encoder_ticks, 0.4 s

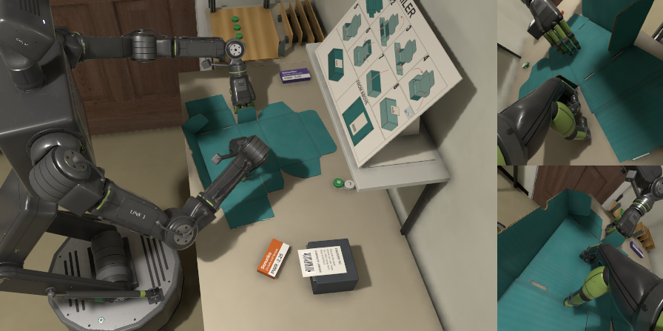R joints 39 16 -33 79 64 -84 -56, 494 -56 15, 1 1 -100, 4 100 1, 90, tips 15 -7 124, 21 99 125, 5 96 123, -12 100 122, -28 99 105. L joints 59 22 -52 45 87 -81 -81, 568 171 0, -1 6 -100, 4 100 6, 4, tips 16 -19 106, 19 -33 78, 6 -44 74, -10 -40 66, -21 -39 60. Torso joints 396. Base. Camera 204 -891 1184, 22 56 -80, 94 -33 2
2495,2225,1669,2950,2776,1088,1411,90,15,-7,124,21,99,125,5,96,123,-12,100,122,-28,99,105,2724,2296,1454,2557,3033,1131,1123,4,16,-19,106,19,-33,78,6,-44,74,-10,-40,66,-21,-39,60,396,0,0,2048

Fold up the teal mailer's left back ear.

2490,2221,1657,2926,2761,1093,1403,88,15,-4,125,21,99,125,4,99,126,-12,100,122,-28,99,105,2726,2289,1453,2542,3032,1132,1114,4,17,-19,106,19,-33,78,6,-44,74,-10,-40,67,-21,-39,60,395,0,0,2048
